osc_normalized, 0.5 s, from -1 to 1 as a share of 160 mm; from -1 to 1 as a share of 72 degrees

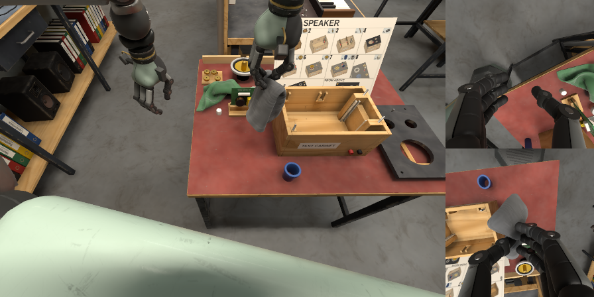R 532 10 1095, -1 5 -100, -20 98 5, 5, tips 0 -16 145, 23 2 146, 0 8 147, -23 -1 145. L 511 309 970, 0 1 -100, 94 -35 -1, 40, tips 0 30 145, 23 -28 146, 0 -28 146, -23 -28 147. Base. Camera 122 18 1404, 52 12 -85, 23 -97 0

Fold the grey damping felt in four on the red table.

[0.241, -0.425, 0.146, -0.032, -0.009, 0.019, 1.00, 0.000, 0.000, 0.000, 0.000, 0.000, 0.000, 0.000, 0.000, 0.000, 0.000, 0.000, 0.000, 0.000, 0.000, 0.000, 0.000, 0.000, 0.000, 0.37, 0.000, 0.000, 0.000, 0.000, 0.000, 0.000, 0.000, 0.000, 0.000, 0.000, 0.000, 0.000, 0.000, 0.000, 0.000]
